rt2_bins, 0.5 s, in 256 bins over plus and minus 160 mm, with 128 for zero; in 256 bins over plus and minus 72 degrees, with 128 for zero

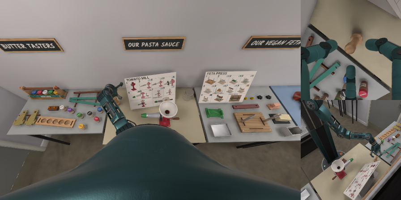R 576 267 155, 29 3 -96, -95 -9 -29, 55, tips 0 -35 153, 32 18 153, -32 18 153. Base. Camera 97 -2 901, 51 -1 -86, -2 -100 0

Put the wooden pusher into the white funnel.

0 133 136 96 128 128 128 196 128 136 128 121 124 128 135 124 128 128 128 128
